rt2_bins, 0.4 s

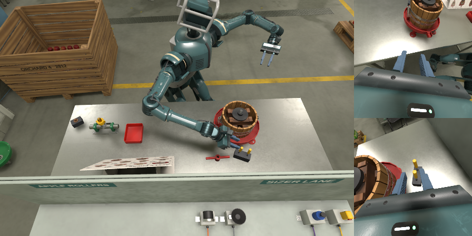R 582 -335 165, 69 44 -57, 54 -84 0, 34. L 437 234 234, 21 -76 -62, -96 -26 -1, 34. Base. Camera 660 -859 1116, -38 40 -84, 77 64 -5

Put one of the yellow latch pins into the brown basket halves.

0 144 138 104 128 128 128 175 128 128 128 128 128 128 175 128 128 128
